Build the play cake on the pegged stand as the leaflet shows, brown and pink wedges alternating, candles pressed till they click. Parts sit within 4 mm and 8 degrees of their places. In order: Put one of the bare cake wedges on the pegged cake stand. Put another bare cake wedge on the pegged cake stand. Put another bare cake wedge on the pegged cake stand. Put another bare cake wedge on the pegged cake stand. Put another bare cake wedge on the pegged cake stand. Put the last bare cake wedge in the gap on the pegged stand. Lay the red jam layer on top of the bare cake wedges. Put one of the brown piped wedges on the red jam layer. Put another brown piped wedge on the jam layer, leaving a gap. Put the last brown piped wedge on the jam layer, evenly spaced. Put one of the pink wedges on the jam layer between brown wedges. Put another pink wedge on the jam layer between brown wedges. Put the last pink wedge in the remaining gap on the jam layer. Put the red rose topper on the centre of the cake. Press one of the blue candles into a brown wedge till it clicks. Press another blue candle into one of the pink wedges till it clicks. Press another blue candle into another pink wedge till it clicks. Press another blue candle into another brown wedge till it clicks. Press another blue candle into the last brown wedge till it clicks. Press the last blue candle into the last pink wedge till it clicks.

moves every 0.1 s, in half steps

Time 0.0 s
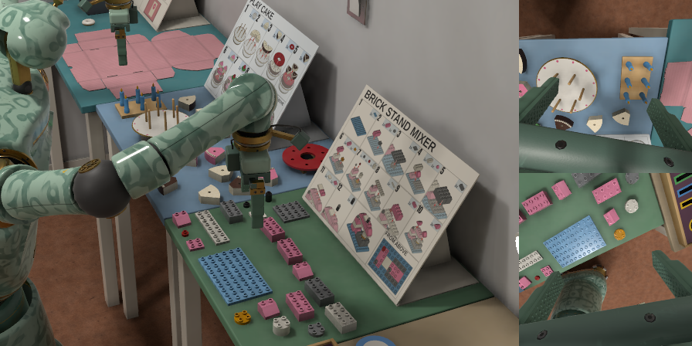C530 R495712579500600500515500401110e437680543 L414718765500600500485500599110e341664768

R498498500
B501496498
L498498500 B505484494
B509469488
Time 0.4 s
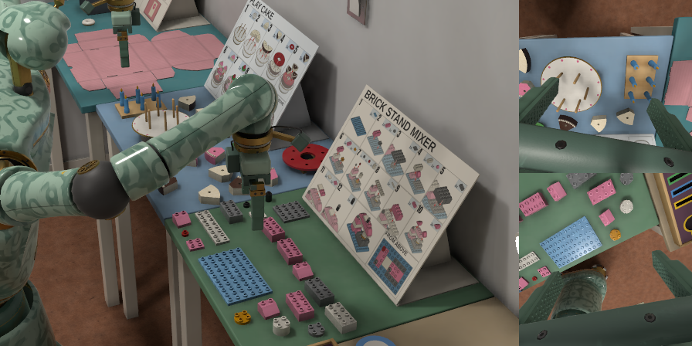C530 R496711574500600499514499401110e437680540 L417719760500600499486501599110e343664765

B513457483
B515449479
B515446479
B514449480
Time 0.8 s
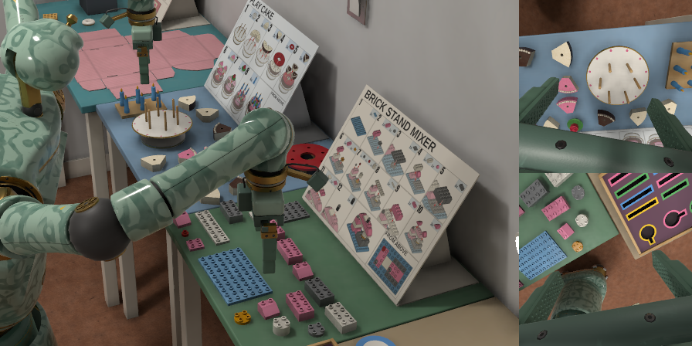C530 R501712543500600500508500400110e440680515 L433718734500600500492500600110e358664745

R498498500 B513458483
B509471488
B504486494
hold
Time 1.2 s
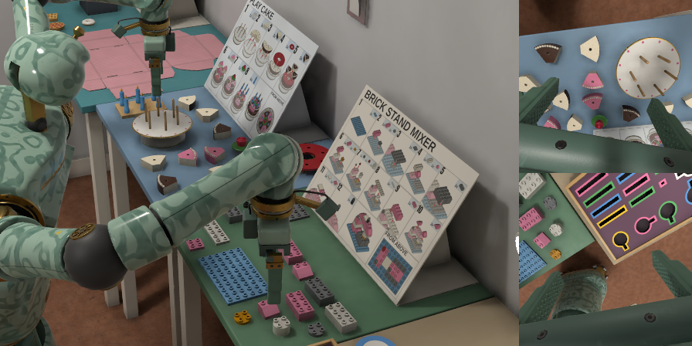C530 R503712529499600500505500400110e441680499 L440718721500600500495500600110e368664732

hold
L500500500
hold
hold
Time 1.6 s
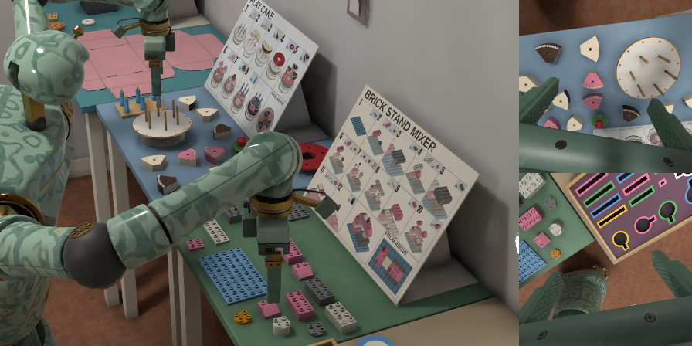C530 R503712529500600500505500400110e441680499 L440718722500600500495500600110e368664732

R498498500
hold
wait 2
R498498500
R496488500e498494500 L498490500e495478489
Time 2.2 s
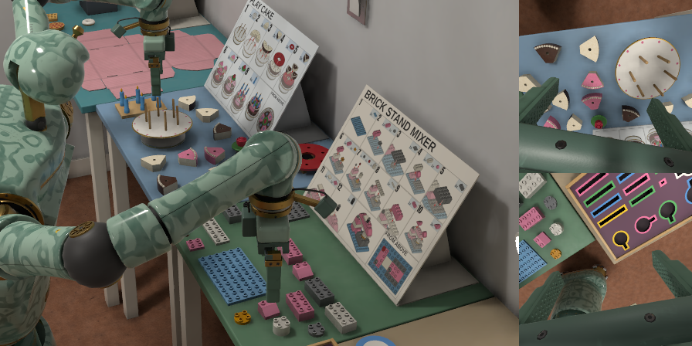C530 R503712529499600500505500400110e441680499 L440718722500600499495501600110e368664732

R496472498500500498500e494480503 L496474498500500498500e491450477
R494456499e493464507 L494458499e491430473
R494444501e493454513 L494446501e493426475
R498444500e494452515 L496446500e496432480
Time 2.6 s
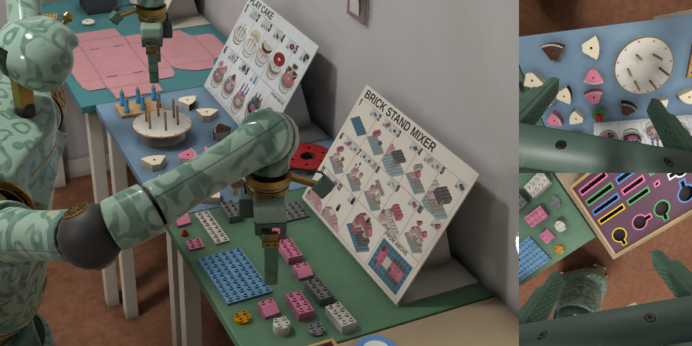C530 R502701529501600500505500400110e440673501 L440709722501600500495500600110e366651727

R500450500e494454515 L498450500e496440486
R498458500e493458513 L500456500e499446492
R498460500e493458513 L500458500e499448494
R500462500e493458513 L500460500e500450496
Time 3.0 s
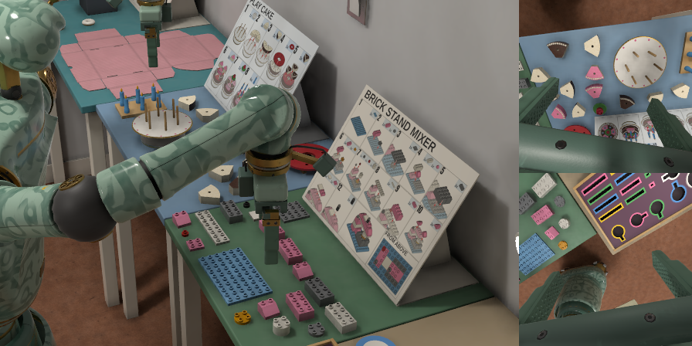C530 R502692529500600500505500400110e439663504 L440699722500600499495501600110e366639724

R502460498e496458515 L500460500e502452498
R502464500e496462515 L502462500e504454500
R502476500500500500500e497468512 L502474500e506458503
R502492500 L504490500500500500500
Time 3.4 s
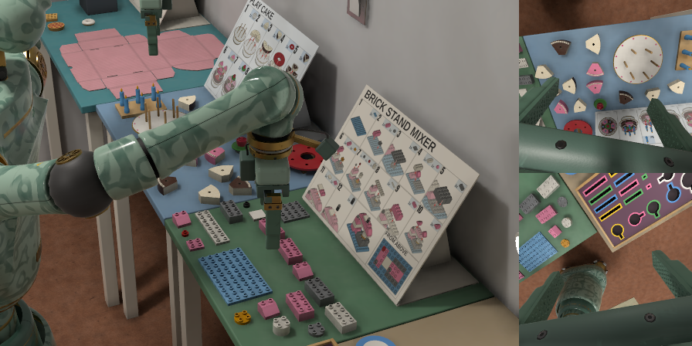C530 R503686529500600500505500400110e438655507 L440693722500600499495501600110e367629724

R502500500
hold
R500496500500500500500
L496496500
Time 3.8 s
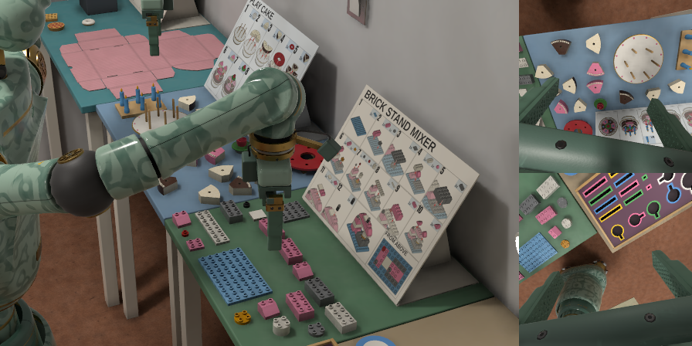C530 R503687529500600500505500400110e438655507 L440693722500600499495501600110e368629724

hold
B503500500
B508500500
B513500500
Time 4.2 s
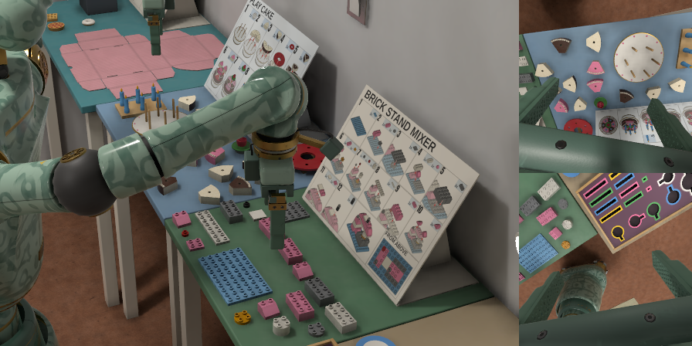C530 R504686529500600500505500400110e439655508 L441693722500600499495501600110e369629725

B517500500
B519500500
B519500500
B517500500
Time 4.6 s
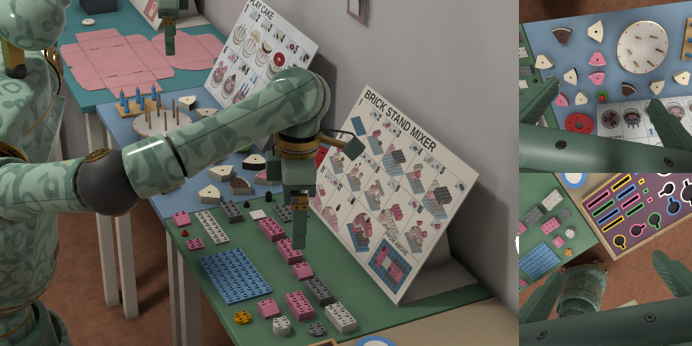C530 R513687530500600500505500400110e447655508 L450693722500600499495501600110e377629725

B513500500
B508500500
hold
hold
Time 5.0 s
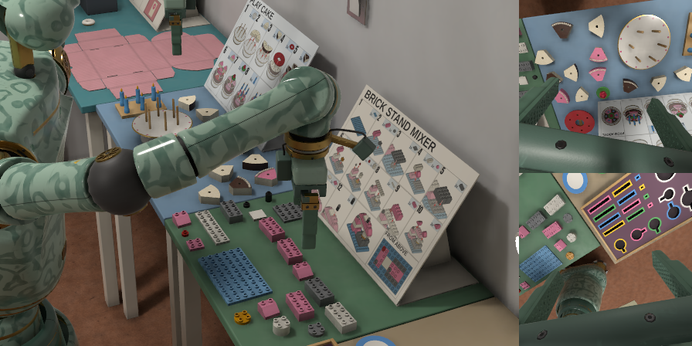C530 R516687530500600500505500400110e451655508 L453693723500600499495501600110e380629725

hold
hold
hold
hold
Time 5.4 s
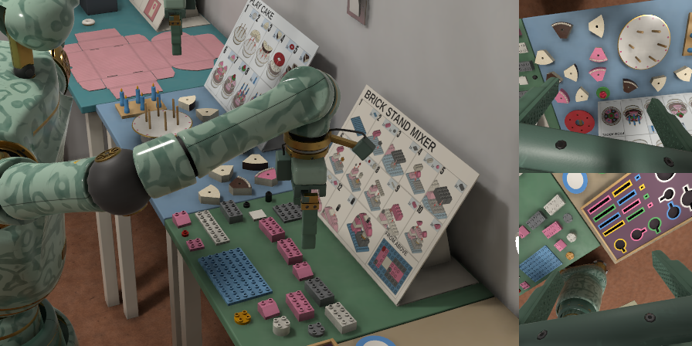C530 R516687530500600500505500400110e451655508 L453693723500600499495501600110e380629725

L495500505498496498500
L490504513496492498500
L485508524494488497500e478524521
L479514531491482495500e470538532
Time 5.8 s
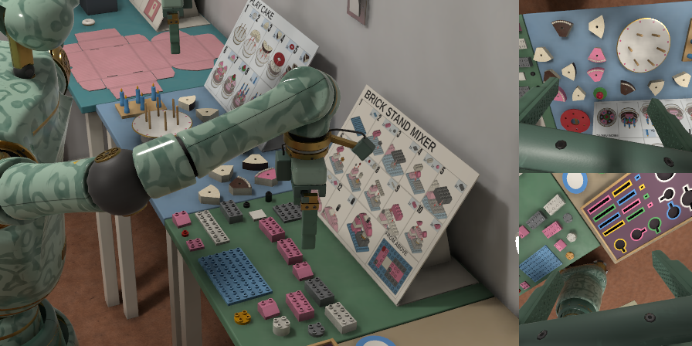C530 R516687530500600500505500400110e451655508 L451695726502600496488504599110e378631727

L476522533489478495500e464550539
L474532533486476498500e465560540
L476542531482476498500e467572544
L483552522480476498500e473584546
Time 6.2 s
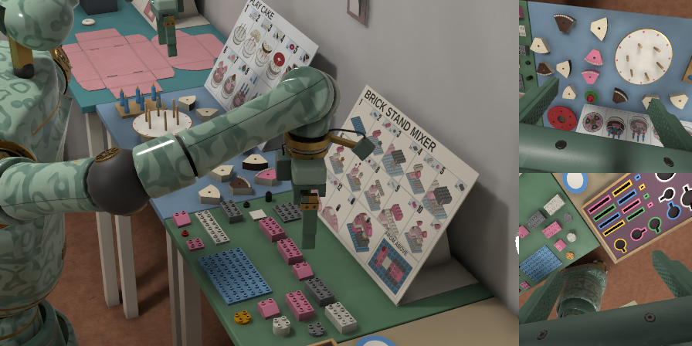C530 R516687530500600500505500400110e451655508 L446702733507599485471516594110e370644736

L489562511480478500500e485592544
L500570498478482503500e499600542
L514572482478486505500e517604540
L526570467483490506500e539604536
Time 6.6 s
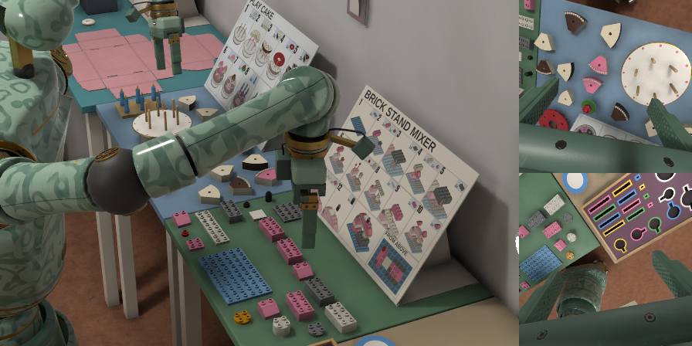C530 R516687530500600500505500400110e451655508 L446715732508596472460529587110e369665745

L539564453487496508500e554596528
L547556442491502509500e571580520
L555546435497506508500e584564512
L558532433505510507500e593550505
